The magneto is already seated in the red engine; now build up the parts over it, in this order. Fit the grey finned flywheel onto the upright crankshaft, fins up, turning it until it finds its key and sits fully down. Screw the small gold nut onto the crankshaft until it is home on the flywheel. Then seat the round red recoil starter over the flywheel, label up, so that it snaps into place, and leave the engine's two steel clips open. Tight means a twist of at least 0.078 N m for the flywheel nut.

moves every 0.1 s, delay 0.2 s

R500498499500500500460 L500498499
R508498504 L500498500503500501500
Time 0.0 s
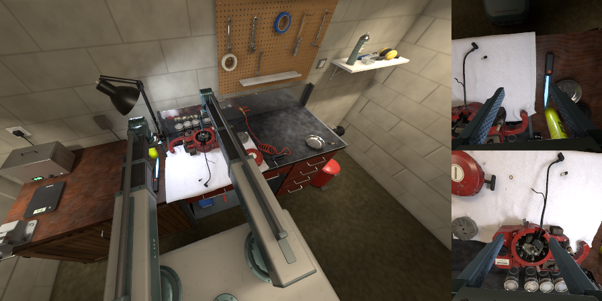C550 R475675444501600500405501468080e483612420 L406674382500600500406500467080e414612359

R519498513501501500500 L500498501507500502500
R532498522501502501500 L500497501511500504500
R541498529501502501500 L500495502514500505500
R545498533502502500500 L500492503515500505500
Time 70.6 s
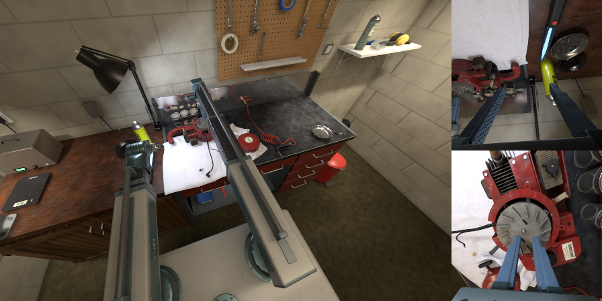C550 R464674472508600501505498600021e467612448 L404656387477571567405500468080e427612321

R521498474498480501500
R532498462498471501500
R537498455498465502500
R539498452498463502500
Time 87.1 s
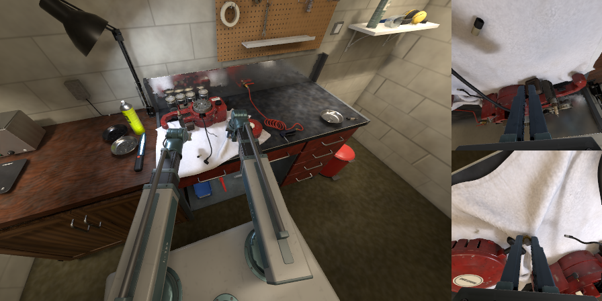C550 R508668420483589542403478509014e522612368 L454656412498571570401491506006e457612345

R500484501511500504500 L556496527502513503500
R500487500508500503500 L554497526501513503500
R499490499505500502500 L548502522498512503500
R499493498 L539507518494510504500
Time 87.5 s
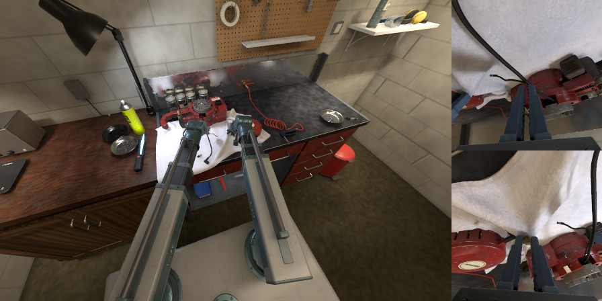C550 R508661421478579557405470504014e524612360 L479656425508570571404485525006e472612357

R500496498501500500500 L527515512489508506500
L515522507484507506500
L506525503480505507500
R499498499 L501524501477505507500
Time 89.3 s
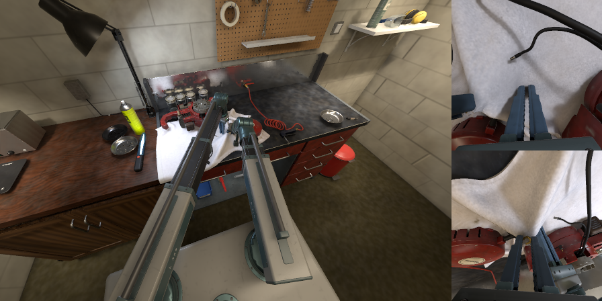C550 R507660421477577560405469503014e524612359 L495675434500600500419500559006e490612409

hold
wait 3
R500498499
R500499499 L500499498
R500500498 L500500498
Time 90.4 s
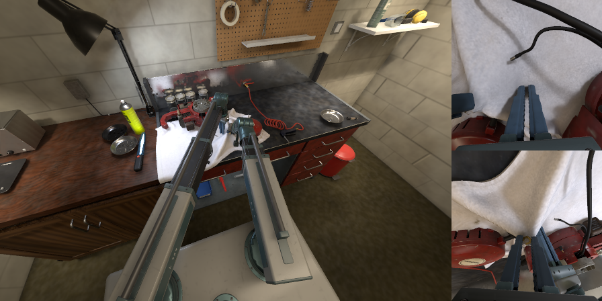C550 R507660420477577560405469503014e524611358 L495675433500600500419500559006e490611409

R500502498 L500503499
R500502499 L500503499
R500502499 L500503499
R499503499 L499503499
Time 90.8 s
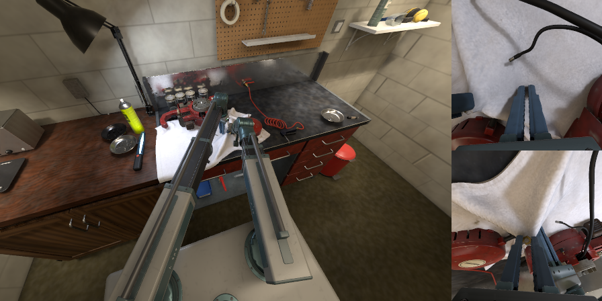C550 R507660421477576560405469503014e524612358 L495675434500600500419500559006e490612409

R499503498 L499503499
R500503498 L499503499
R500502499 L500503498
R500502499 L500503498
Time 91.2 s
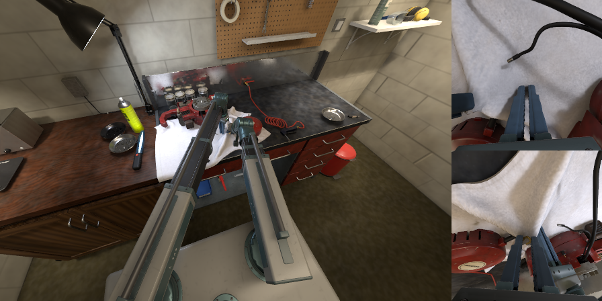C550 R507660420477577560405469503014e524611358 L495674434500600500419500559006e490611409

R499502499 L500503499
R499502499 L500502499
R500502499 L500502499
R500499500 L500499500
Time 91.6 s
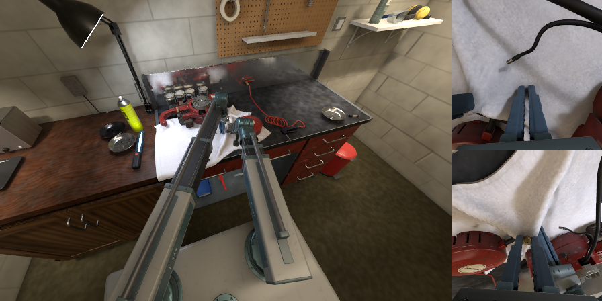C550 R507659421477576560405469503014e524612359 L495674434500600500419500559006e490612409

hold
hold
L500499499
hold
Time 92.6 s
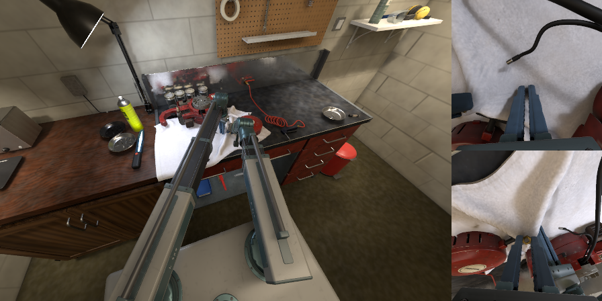C550 R508659420477576561405468503014e525612358 L495674434500600500419500559006e490612409

R504494495503499502500
R504495496
R502496497502500501500
R501497497501500501500
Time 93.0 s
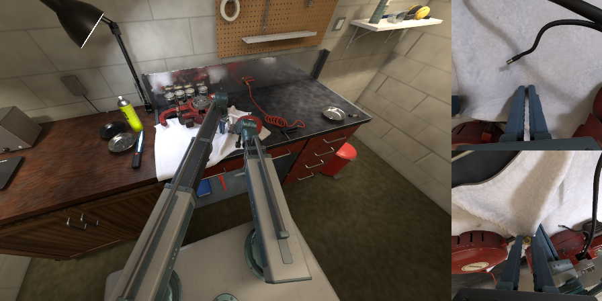C550 R509657419473573563406465501014e528612355 L495674434500600500419500559006e490612409

hold
hold
R502497497501500501500
R503496495502500501500
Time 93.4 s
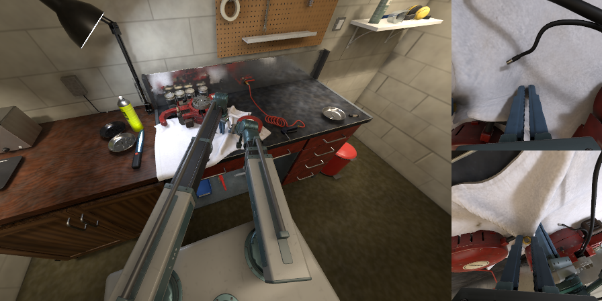C550 R510657419473572564407464501014e528612354 L495674434501600500419500559006e490612409

R504495494502500501500
R503496494502500501500
R503496495
R502497496501500500500
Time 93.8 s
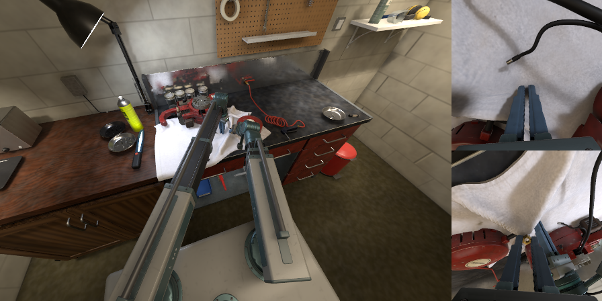C550 R511656417472570565407463500014e529612352 L495674434500600500419500559006e490612409

R501498498501500500500
hold
hold
hold
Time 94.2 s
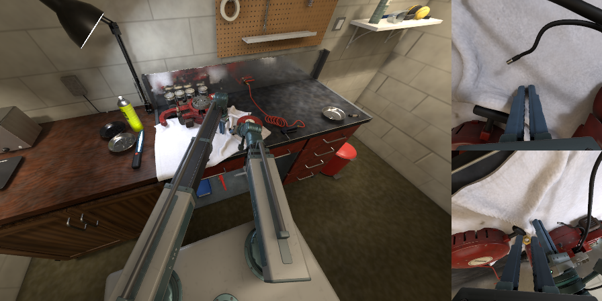C550 R512655416471569566407462499014e530612350 L495674434500600500419500559006e490612409

R499499500
R499499501
R499499501
hold
hold
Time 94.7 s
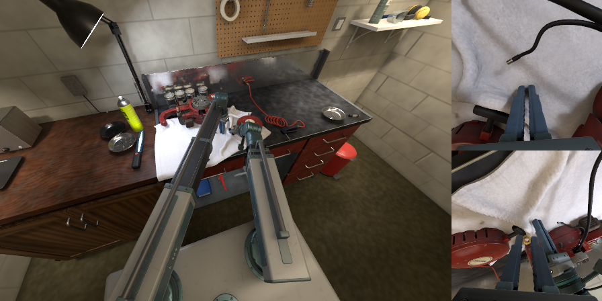C550 R511655416471569566407462499014e530612350 L495674434500600500419500559006e490612409

L500498499
R500494499e500495500 L500493499e500495500
R500485499e500486500 L500485499e500486500
R500478499e500480500 L500478499e500480500
R499476499e500478500 L499476499e500478500
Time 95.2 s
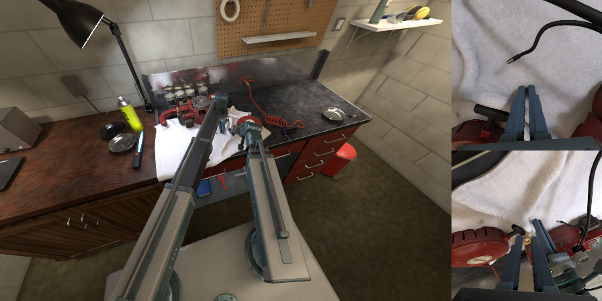C551 R511655416471569566407462499014e530611350 L495675433500600500419500559006e490611409

R499480499e500482501 L499480499e500482500
R500488499e500490500 L499488499e500490500
hold
hold
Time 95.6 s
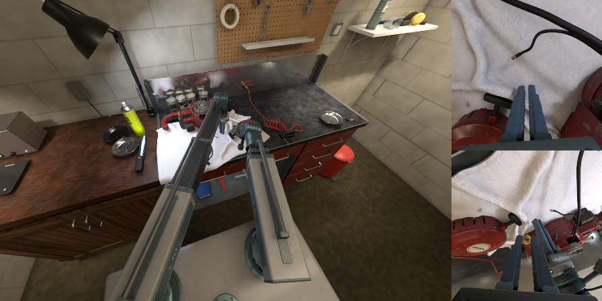C550 R511655416471569566407462499014e530612350 L495674434500600500419500559006e490612409

hold
hold
L500497499
R499494499e500495500 L500493499e500495500
R499487499e500488500 L500487499e500488500
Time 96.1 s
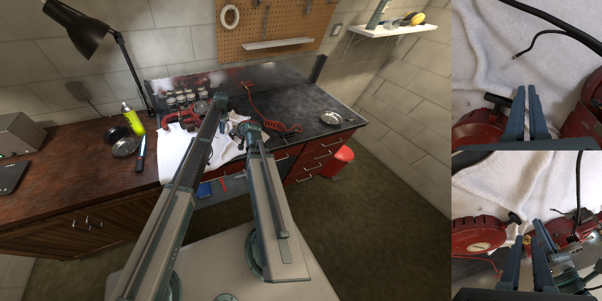C550 R511655416471569566407462499014e530612350 L495674434500600500419500559006e489612409

R499480498e500482500 L500480499e500482500
R500474498e500479498 L500474498e500479500
R500470499e501478497 L500469499e500478500
R500471499e501478498 L499469499e500478500
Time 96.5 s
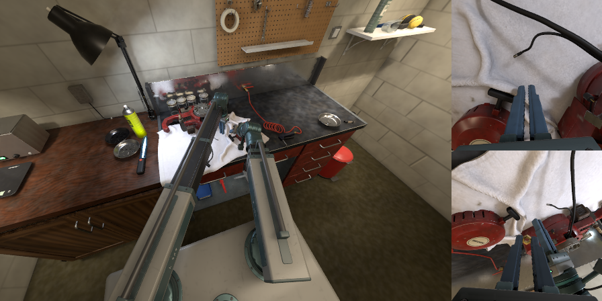C550 R511655416471569567407462499014e530613350 L495674434500600500419500559006e490613409

R499472499e500478499 L499469499e500478500
R499474499e500478500 L499470499e500478500
R499474498e500479500 L500470499e500479500
R500474498e500478500 L500470499e500478500
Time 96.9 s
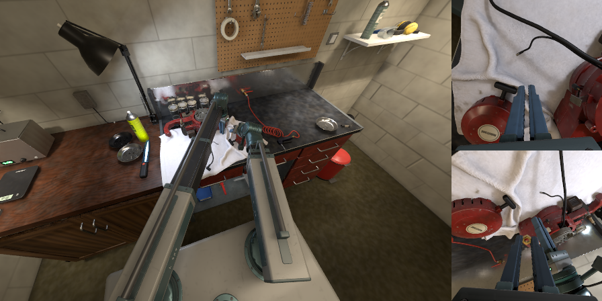C550 R511654416471568568408462499014e530613349 L495674434500600500419500559006e490613409

R500473499e500479500 L500470498e500479500
R500474499e500478500 L499470498e500478500
R499475499e500478500 L499471499e500478500
R499477499e499478502 L499474499e500478501
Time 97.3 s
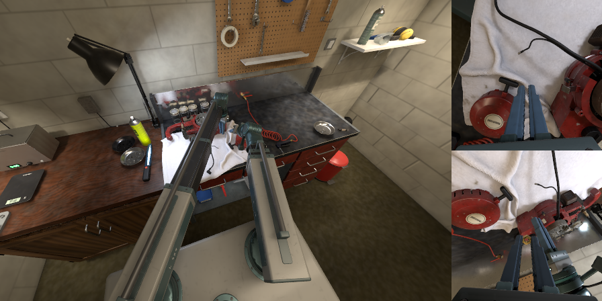C550 R511654416471568567408462499014e530612349 L495674433500600500419500559006e490612409

R499483499e499482503 L500480499e500482500
R500491498e500491502 L500489499e500491500
hold
hold
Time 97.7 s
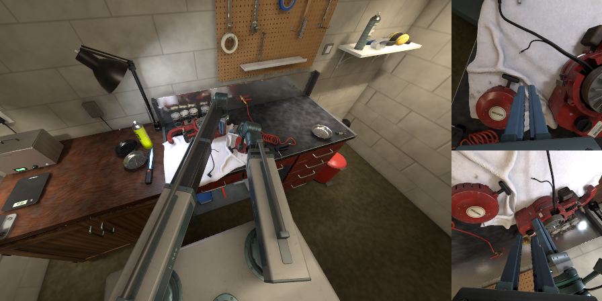C550 R511655416471569566407462499014e530612350 L495674434500600500419500559006e490612409

hold
hold
R499503500499496495500 L492498495503497500500
R499507502499491489500 L483498492506494500500
R498511504498486484500 L474497488510491500500
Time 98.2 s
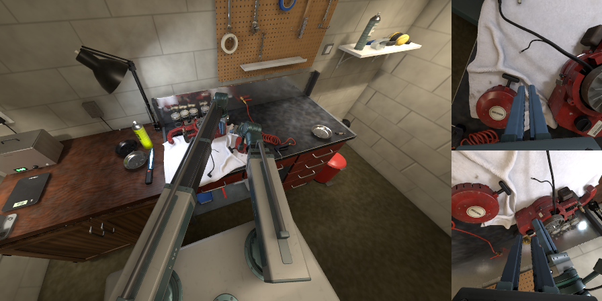C550 R511655416472569566407463499014e530612351 L495674434500600501419500558006e489612408

R498514505497482480500 L468496486512489501500
R497515506496479478500 L463494484514488500500
R496515507496477477500 L461492484515487499500
R494514509496474478500 L460490483516486498500
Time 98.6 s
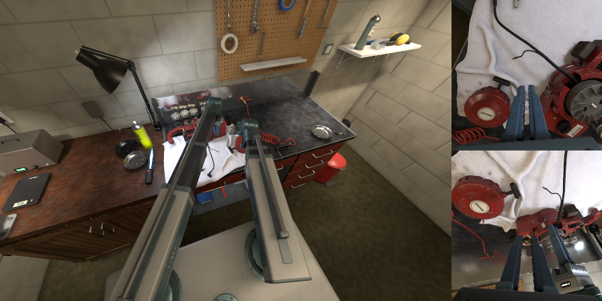C550 R511660418476577559403484481014e528612357 L485674429499599513412493547006e481612396

R491512511496472479500 L460488484516487497500
R486509515497471480500 L460486484515487497500
R483506518497470482500 L460485483515487496500
R480505520498468484500 L461483483516488496500
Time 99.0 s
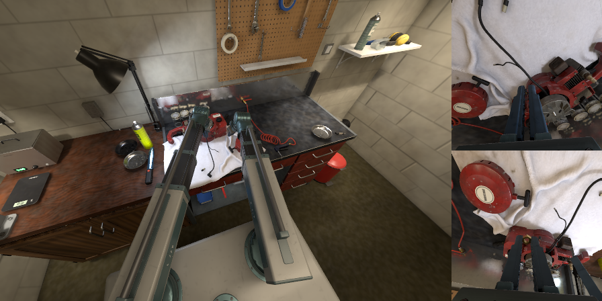C550 R508667424484588544421516441014e519611374 L466670422497592538404487523006e464611371

R478505522498467485500 L461482483516488495500
R477504522498467485500 L462481484515489494500
R477503523498466486500 L464481486514490494500
R476503523498466487500 L471483488512492495500
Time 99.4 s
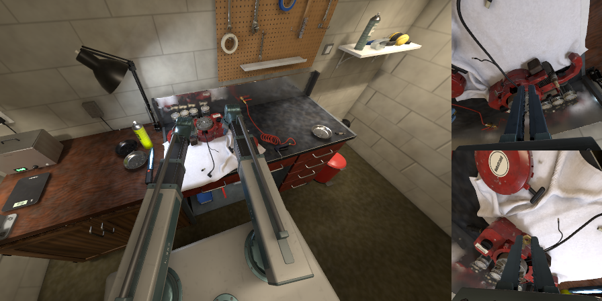C550 R500670432488593535457527414014e512612386 L451664416494583555401490505006e454612356

R477503523498466488500 L478486490509494496500
R477502522497465489500 L486490493506496498500
R477502523497465490500 L493493496503498499500
R477501523497465491500 L497496498502499499500
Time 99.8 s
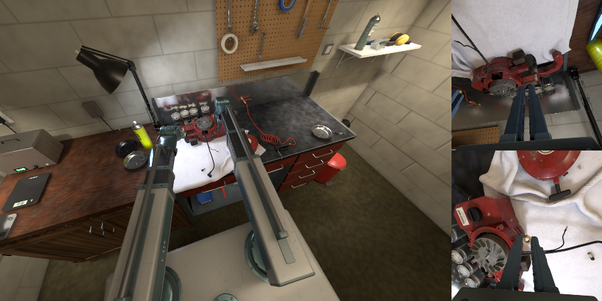C550 R490672443491596526511527404014e501612402 L438657411493573568400499491006e444612343

R477501522496465492500
R478501522496465493500
R478500523496464493500
R477500523496464494500
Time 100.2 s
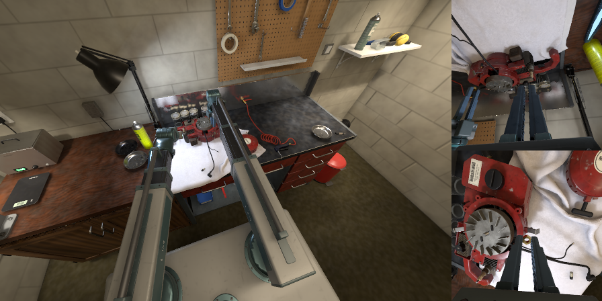C550 R480674453494599516562516423014e490612419 L436656410492570571401500489006e443612341

R477499522495465495500
R479499521495467496500
R482499518496471497500
R486498513497478499500
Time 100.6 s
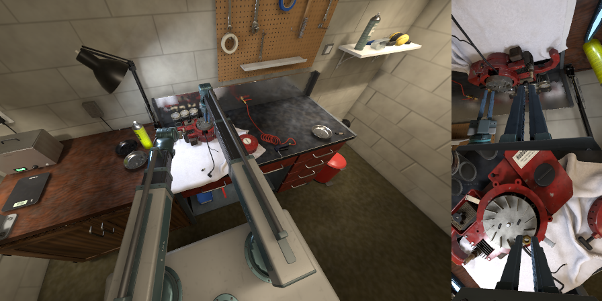C550 R470674463498600506594504466014e478612436 L436656410492570571401500489006e443612341

R491498508498485499500
R496497503499492500500
hold
R501497499500500500500
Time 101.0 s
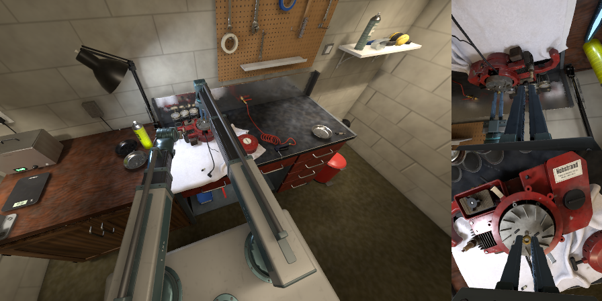C550 R463675470500600501600500500014e471612446 L436656410492570571401500489006e443612340

hold
hold
R501497500
R503497500
hold
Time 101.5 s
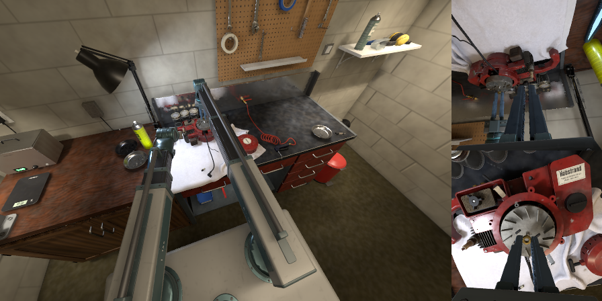C550 R463675470500600500600500502014e471612447 L436656410492570571401500489006e443612341

hold
hold
R500499499 L500500499
R500503499e499505501 L500504499e501505502
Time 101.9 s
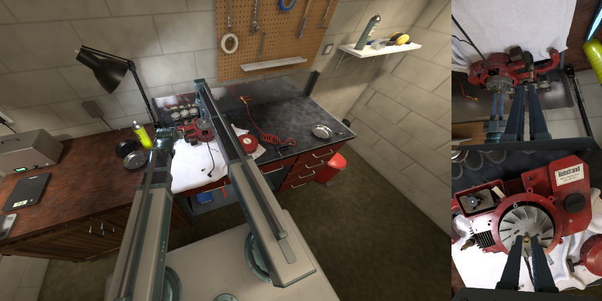C550 R464675470500600500600500502014e471612447 L436656410492570571401500489006e443612341

R500506499e499509501 L500507499e501509501
R500505499e499507501 L500506499e501507501
hold
hold
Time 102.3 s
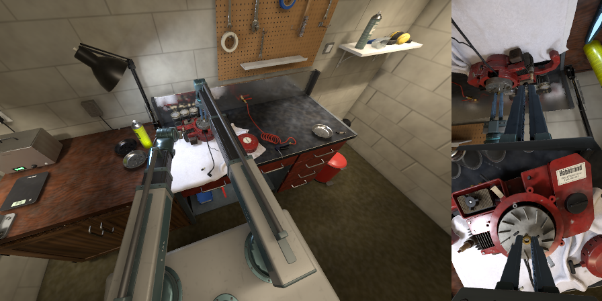C550 R464675470500600500600500502014e471612447 L436656410492571570401500489006e443612341

hold
R500498498
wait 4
R500499499 L500499499
R500500499 L500500499
R500501499 L500502499
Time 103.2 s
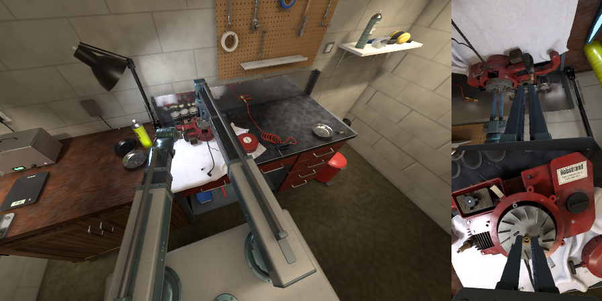C550 R464675470500600500600500502014e471612447 L436656410492570571401500489006e443612341

R500501499 L501502499
R500502499 L501502499
R500502499 L500502499
R500502499 L500503499
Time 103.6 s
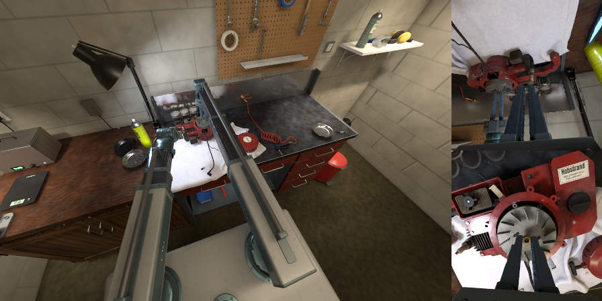C550 R463675470500600500600500502014e471612447 L436656410492570571401500489006e443612341

R500501499 L500502499
R501500499 L500501498
R501499499 L500500498
hold
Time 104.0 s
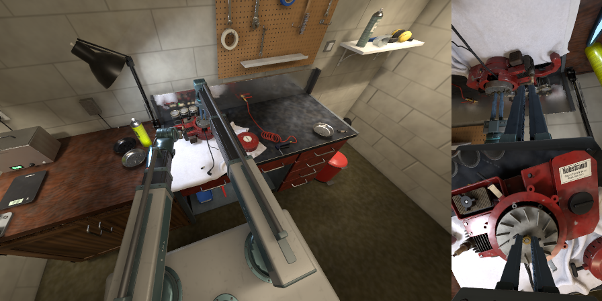C550 R463675470500600500600500502014e471611447 L436656410492570571401500489006e443611341

R500498499 L500498499
hold
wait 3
R500498499500522500500
R500498499500545500500
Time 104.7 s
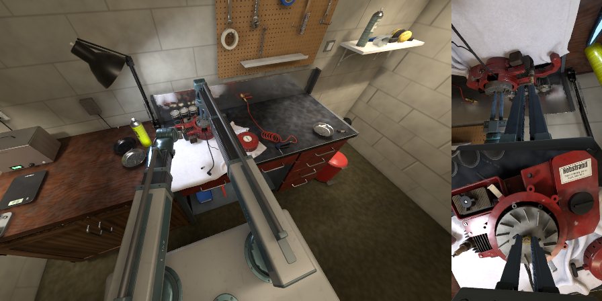C550 R463675470500600500600500502014e471612446 L436656410492570571401500489006e443612340

R500498499500553500500
R500498499500552500500
R500498499500553499500
R500498499500553499500
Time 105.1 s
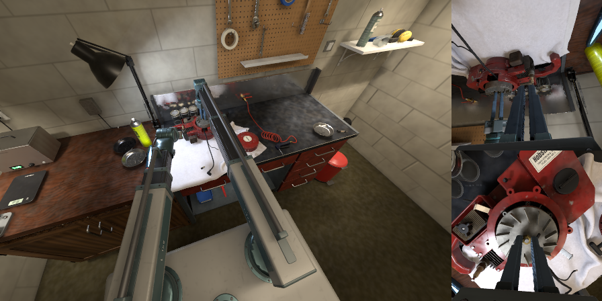C551 R463675470499600500582501443014e471611446 L436656410492570571401500489006e443611340

R500498499500553500500
R500498499499553500500
R500498499499553500500
R500498499500553500500
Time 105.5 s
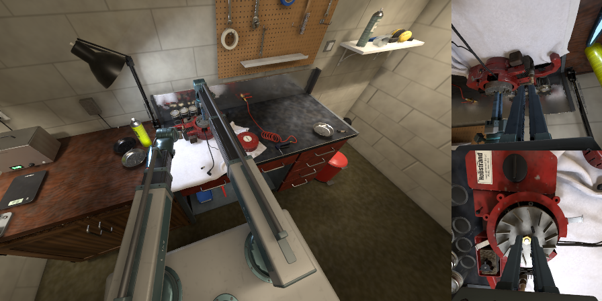C551 R463675470500600501515501401014e471611446 L436656410492570571401500489006e443611340

R500498499500553500500
R500498499500553500500
R500498499500553500500
R500498499500553500500
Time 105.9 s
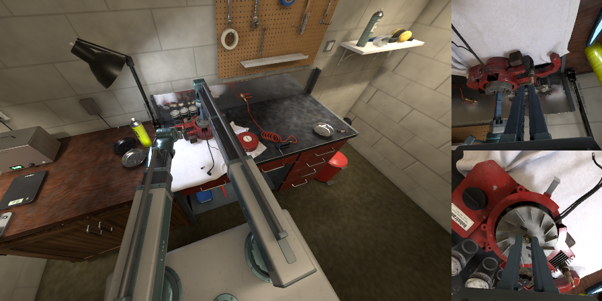C551 R463675470500600500440501420014e471611446 L436656410492570571401500489006e443611340

R500498499500553500500
R501498499500553500500
R501497499499553500500
R501497499499553500500
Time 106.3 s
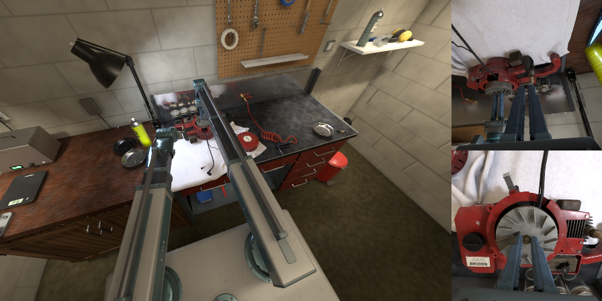C551 R463675470501600500401501488014e471611446 L436656410492570571401500489006e443611340

R501497499500553500500
R501497499500553500500
R501497499500553500500
R501497499500553499500
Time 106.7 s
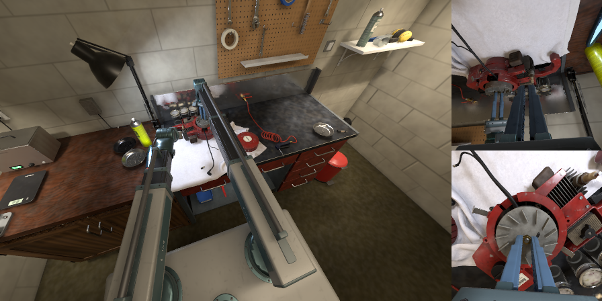C551 R464675470500600499422500563014e471612447 L436656409492570571401500489006e443612340

R501497499500553499500
R501497498500553500500
R501497498500553500500
R500497498500553499500
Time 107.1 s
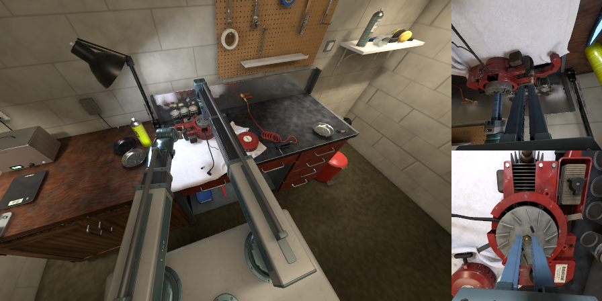C551 R464675470500600499491501600014e471611447 L436656409492570571401500489006e443611340

R500497498500553499500
R500497498500550500500
R501497498500531500500
R501497498499511500500
